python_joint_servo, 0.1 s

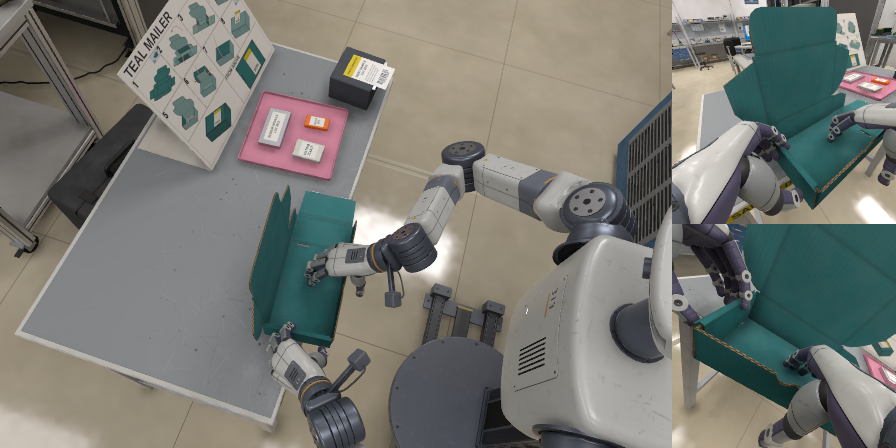R joints 43 35 -60 129 21 -89 68, 470 -57 11, 9 15 -99, 99 11 10, 93, tips 15 -6 124, 21 100 125, 6 104 123, -13 102 122, -28 101 104. L joints 26 39 -28 126 49 -68 49, 489 85 58, -2 -55 -84, -98 19 -10, 52, tips 15 -13 125, 25 -84 126, 2 -77 125, -13 -81 122, -28 -83 109. Torso joints 586. Base. Camera 435 289 994, 7 -44 -89, -95 -30 7
right.servo_j([0.753, 0.602, -1.047, 2.256, 0.373, -1.549, 1.179])
right.gripper.move(0.093)
right.move_thumb(0.015, -0.006, 0.124)
right.move_index(0.021, 0.100, 0.125)
right.move_middle(0.006, 0.104, 0.123)
right.move_ring(-0.013, 0.102, 0.122)
right.move_little(-0.028, 0.101, 0.104)
left.servo_j([0.455, 0.681, -0.496, 2.196, 0.861, -1.189, 0.853])
left.gripper.move(0.052)
left.move_thumb(0.015, -0.013, 0.125)
left.move_index(0.025, -0.084, 0.126)
left.move_middle(0.002, -0.077, 0.125)
left.move_ring(-0.013, -0.081, 0.122)
left.move_little(-0.028, -0.083, 0.109)
torso.move(0.586)
base.move(0.000, 0.000, 0.000)

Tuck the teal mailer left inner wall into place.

right.servo_j([0.738, 0.603, -1.053, 2.232, 0.383, -1.537, 1.179])
right.gripper.move(0.091)
right.move_thumb(0.015, -0.007, 0.124)
right.move_middle(0.003, 0.098, 0.126)
right.move_ring(-0.013, 0.101, 0.122)
left.servo_j([0.479, 0.681, -0.476, 2.207, 0.885, -1.205, 0.875])
left.gripper.move(0.051)
left.move_index(0.016, -0.052, 0.118)
left.move_middle(0.015, -0.106, 0.125)
left.move_ring(-0.012, -0.081, 0.122)
left.move_little(-0.027, -0.083, 0.109)
